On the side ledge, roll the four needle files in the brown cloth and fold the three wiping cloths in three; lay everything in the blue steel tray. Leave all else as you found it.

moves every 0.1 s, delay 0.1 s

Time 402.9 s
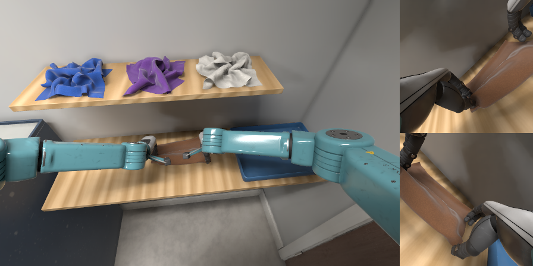C547 R504646356506600501488500599063t515508625i521586625m504586625e569575303 L454645352498599511511511401000t516464625i522449626m504450626e405561287

R500508500
R500505500
hold
R500501500
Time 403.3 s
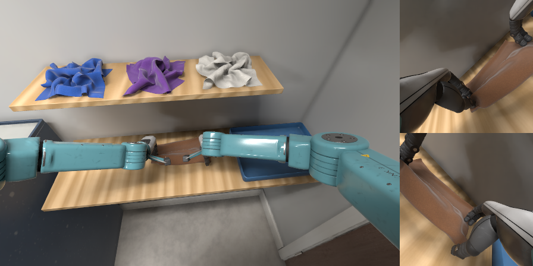C547 R504649356506600501488500599063t515508625i521586625m504586625e568576302 L454645352498599511511511401000t516464625i522449626m504450626e405561287

hold
hold
Rt500501500i500496500m500497500
Rt500503500i500494500m500495500
R500500501m500495500
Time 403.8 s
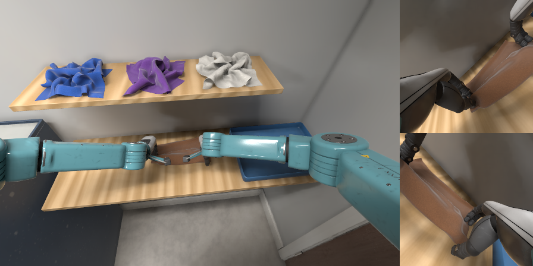C547 R504649356506600501488500599062t515508625i521585625m504585625e567577302 L454645352498599511511511401000t516464625i522449626m504450626e405561287

Rt500503500i500495500m500495500
Rt500504500i500495500m500495500
Ri500495500m500495500
Rt500504500i500495500m500495500
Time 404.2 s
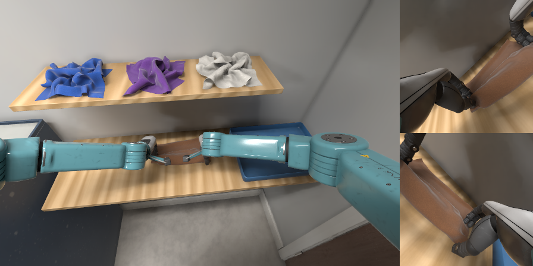C547 R504649356505600501488500599053t515511625i521579625m504579625e567577302 L454645352498599511511511401000t516464625i522449626m504450626e405561287

Rt500504500i500496500m500495500
Rt500504500i500495500m500495500
Rt500505500i500496500m500495500
Rt500505500i500496500m500495500
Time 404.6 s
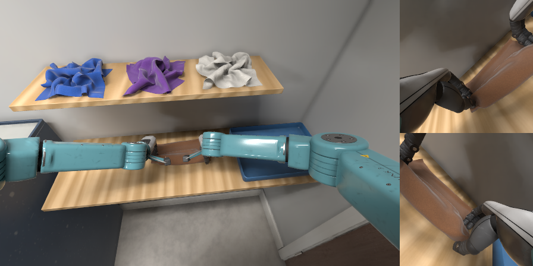C547 R504649356506600501488500599042t515516625i521573625m504572625e567577302 L454645352498599511511511401000t516464625i522449626m504450626e405561287

Rt500505500i500496500m500495500
Rt500506500i500496500m500495500
Rt500506500i500496500m500495500
Rt500507500i500495500m500495500
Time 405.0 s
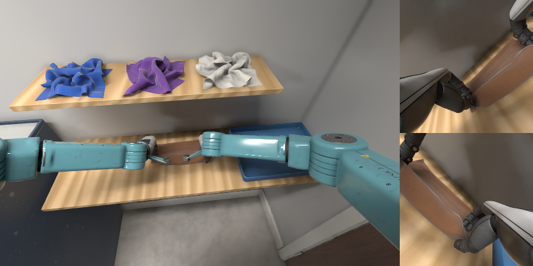C547 R504649356506600501488500599031t515521625i521568625m504566625e567577302 L454645352498599511511511401000t516464625i522449626m504450626e405561287

Rt500507499i500495500m500495500
Rt500507499i500495500m500495500
Rt500506500i500495500m500495500
Rt500504500i500495500m500495500
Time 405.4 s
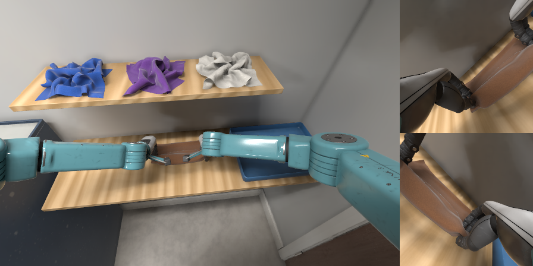C547 R504649356506600501488500599019t515528624i521563625m504560625e567577302 L454645352498599511511511401000t516464625i522449626m504450626e405561287

Rt500504500i500495500m500495500
Rt500505500i500494500m500494500
Rt500505500i500494500m500494500
Rt500505500i500494500m500494500
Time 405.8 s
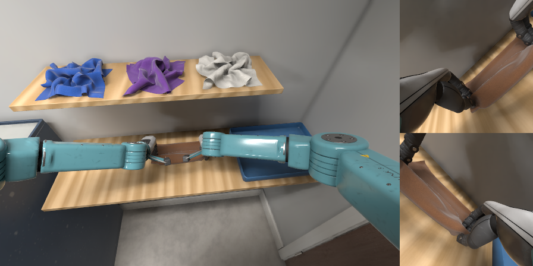C547 R504649356505600501488500599008t515533625i521558626m504554626e567577302 L454645352498599511511511401000t516464625i522449626m504450626e405561287

Rt500506500i500493500m500494500
Rt500506500i500493499
Rt500507499i500492498m500496499
Rt501510497i500492497m500495497
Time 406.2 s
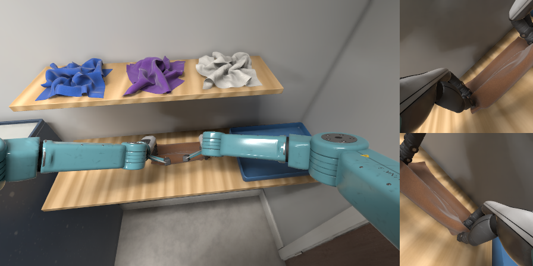C547 R504649356505600501489500599002t515534626i521553626m504549627e567576302 L454645352498599511511511401000t516464625i522449626m504450626e405561287

Rt502521493i499486495m501492496
Rt503530488i498481492m501489494
Rt503531487i497480491m502489494
hold
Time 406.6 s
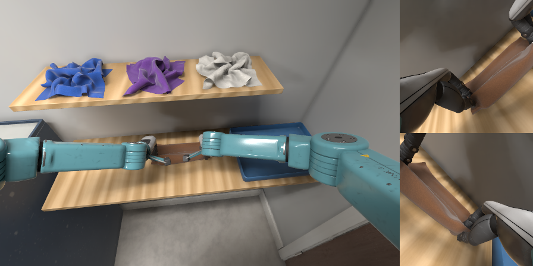C547 R504649356505600501488500599000t515535626i521551626m502549626e567576302 L454645352498599511511511401000t516464625i522449626m504450626e405561287

hold
hold
Rt503532487i496481491
R499502501
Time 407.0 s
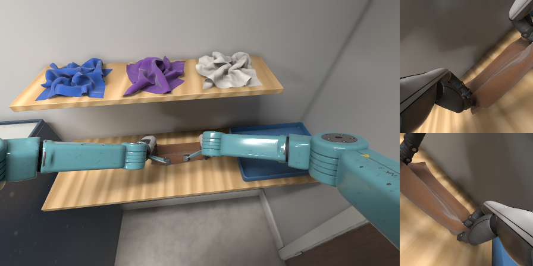C547 R504649356506600501489500599000t516535626i523550626m504549626e567576302 L454645352498599511511511401000t516464625i522449626m504450626e405561287

hold
hold
hold
R500502501
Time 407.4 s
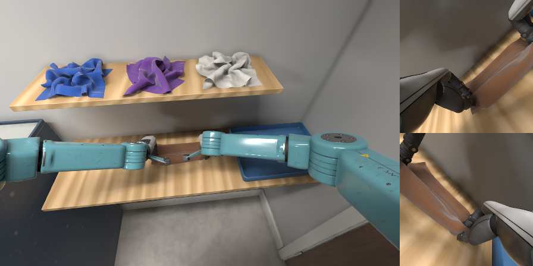C547 R504649357506600501489500599000t515535626i522551626m504549626e567576302 L454645352498599511511511401000t516464625i522449626m504450626e405561287

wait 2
R500502501
hold
R500502501
R500502501
hold
R500502501
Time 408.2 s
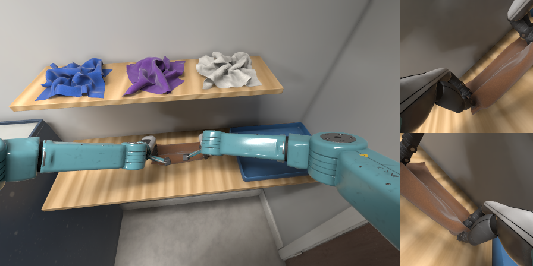C547 R504649357505600501488500599000t515535626i522551626m504549626e567576302 L454645352498599511511511401000t516464625i522449626m504450626e405561287

hold
R500501501
hold
R500502501
R500502501
hold
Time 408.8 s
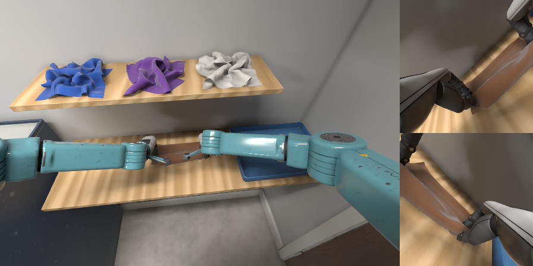C547 R504649358506600501488500599000t515535626i522551626m504549626e567576302 L454645352498599511511511401000t516464625i522449626m504450626e405561287

hold
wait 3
R500500500501501500500 L500499500
R500498499502501500500 L500498499501500500500
R501495498504500501500 L500497499502500500500
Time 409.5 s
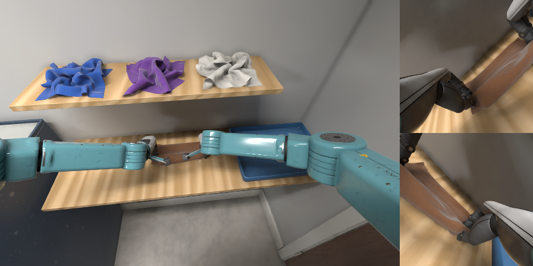C547 R504649358506600501489499599000t516535626i522551626m504549627e567576302 L454645352498599511511511401000t516464625i522449626m504450626e405561287

R501493497506499501500 L501497498502500500500
R501493497506500501500 L501497498502500500500
R500493497506500500500 L500497498502500500500
R500492497506500500500e505498501 L500497498502500500500
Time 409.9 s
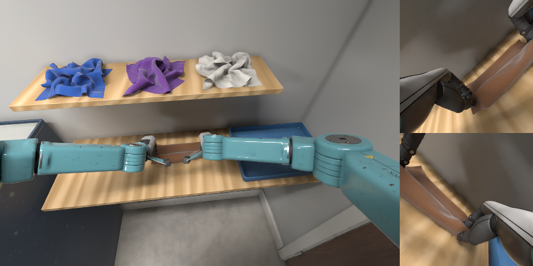C547 R504646357504599510489491599000t516535626i522551626m504549627e569577302 L454644351498599514511514402000t516464625i522449626m504450626e404561286

R500493497506500501500 L500496498502500500500
R501494498505500501500 L500497499502500500500
R500496498 L500498499
R500498499501500500500 L500499499501500500500
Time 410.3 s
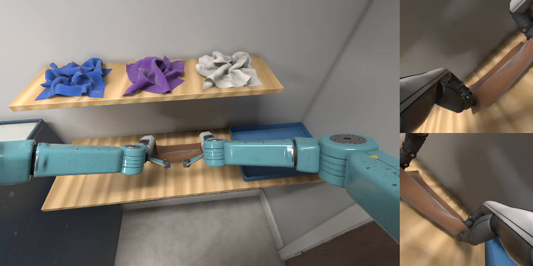C547 R504643356503598517489483598000t516535626i522551626m504549627e572576301 L454642350498599517511517402000t516464625i522449626m504450626e403561286

L500500500
hold
hold
hold
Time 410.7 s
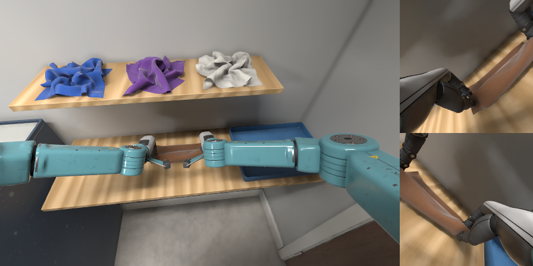C547 R504643356503598518489483598000t516535626i522551626m504549627e572576301 L454642350498598518511518402000t516464625i522449626m504450626e403562286

L500499500
R500497499503500500500 L500497499502500501500
R500493497506500501500 L500494497505500501500
R501491495508500501500 L500492495508500501500e496500497
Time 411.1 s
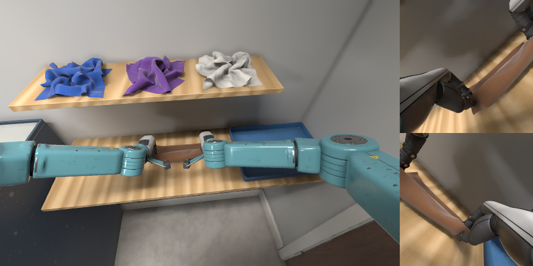C547 R504642355503598520489480597000t516535626i522551626m504549627e572577301 L454641350497598520511520403000t516464625i522449626m504450626e403561285

R501491494510500501500 L501490494510500501500
R501493493511500501500 L501492493511500501500
R501495492511500501500 L501495491511500501500
R501496491511500501500 L501496491511500501500
